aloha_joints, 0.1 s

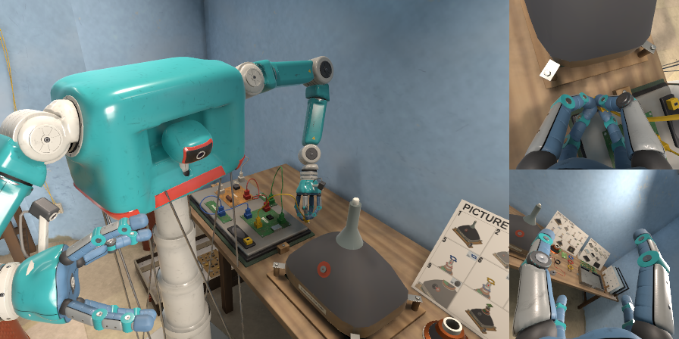R joints 8 47 20 115 112 -61 48, 439 -319 502, 53 84 -7, 85 -53 1, 126, tips 0 -73 123, 72 0 123, 0 72 123, -72 0 123. L joints 27 91 -95 121 -32 -8 -121, 229 381 107, 34 -41 -85, 19 -85 49, 0, tips 0 10 121, 6 0 118, 0 -3 117, -18 0 124. Torso joints 558. Base. Camera 742 -454 801, -59 65 -47, 74 67 0
[0.466, 1.587, -1.656, 2.108, -0.563, -0.142, -2.107, 0.00, 0.000, 0.010, 0.121, 0.006, 0.000, 0.118, 0.000, -0.003, 0.117, -0.018, 0.000, 0.124, 0.147, 0.823, 0.345, 2.004, 1.960, -1.071, 0.839, 1.00, 0.000, -0.073, 0.123, 0.072, 0.000, 0.123, 0.000, 0.072, 0.123, -0.072, 0.000, 0.123, 0.558, 0.000, 0.000, 0.000]

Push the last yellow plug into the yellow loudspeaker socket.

[0.472, 1.547, -1.602, 2.052, -0.633, 0.108, -2.117, 0.00, -0.001, -0.006, 0.111, -0.017, 0.000, 0.099, 0.000, 0.018, 0.099, 0.023, -0.004, 0.088, 0.147, 0.823, 0.345, 2.004, 1.960, -1.071, 0.839, 1.00, 0.000, -0.073, 0.123, 0.072, 0.000, 0.123, 0.000, 0.072, 0.123, -0.072, 0.000, 0.123, 0.558, 0.000, 0.000, 0.000]
